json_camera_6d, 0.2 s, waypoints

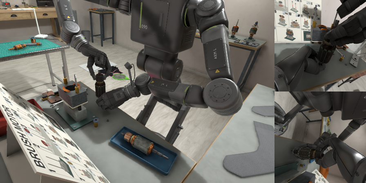R -160 -64 707, 12 98 -14, 97 -9 21, 24, tips 15 27 124, 23 66 125, 6 66 125, -10 43 56, -22 42 51. L -165 44 763, -63 30 72, 66 -28 69, 4, tips 19 -33 124, 15 -62 125, 6 -44 74, -10 -40 66, -21 -39 60. Base. Camera 1303, 6 -85 -52
{"right": {"position": [-0.160, -0.064, 0.707], "rotation": [-0.195, 0.158, 0.968, 0.973, -0.091, 0.211], "gripper": 0.024, "thumb": [0.015, 0.027, 0.124], "index": [0.023, 0.066, 0.125], "middle": [0.006, 0.066, 0.125], "ring": [-0.010, 0.043, 0.056], "little": [-0.022, 0.042, 0.051]}, "left": {"position": [-0.165, 0.044, 0.763], "rotation": [-0.411, -0.911, 0.023, 0.663, -0.282, 0.694], "gripper": 0.004, "thumb": [0.019, -0.033, 0.124], "index": [0.015, -0.062, 0.125], "middle": [0.006, -0.044, 0.074], "ring": [-0.010, -0.040, 0.066], "little": [-0.021, -0.039, 0.060]}, "base": [0.000, 0.000, 0.000]}

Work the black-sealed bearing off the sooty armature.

{"right": {"position": [-0.160, -0.062, 0.708], "rotation": [-0.192, 0.156, 0.969, 0.974, -0.093, 0.208], "gripper": 0.009, "thumb": [0.020, 0.054, 0.115], "index": [0.021, 0.053, 0.121], "middle": [0.005, 0.053, 0.119], "ring": [-0.011, 0.043, 0.055], "little": [-0.021, 0.042, 0.051]}, "left": {"position": [-0.164, 0.053, 0.768], "rotation": [-0.397, -0.917, 0.045, 0.655, -0.248, 0.714], "gripper": 0.006, "thumb": [0.013, -0.031, 0.125], "index": [0.016, -0.062, 0.126], "middle": [0.006, -0.044, 0.074], "ring": [-0.010, -0.040, 0.066], "little": [-0.021, -0.039, 0.060]}, "base": [0.000, 0.000, 0.000]}
